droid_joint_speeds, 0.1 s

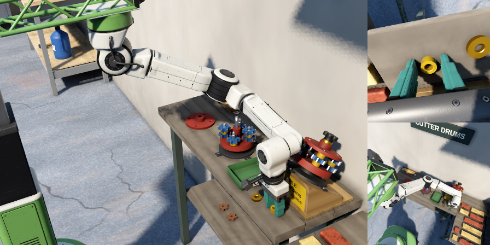R joints 18 68 92 69 -65 -80 -90, 643 -464 14, 9 0 -100, 0 100 0, 40. Torso joints 512. Base. Camera -23 -1310 990, 34 78 -52, 90 -44 -7

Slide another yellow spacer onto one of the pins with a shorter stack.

[0.01, -0.01, -0.01, -0.02, -0.01, 0.00, 0.02, 0.86, 0.000, 0.000, 0.000, 0.00]
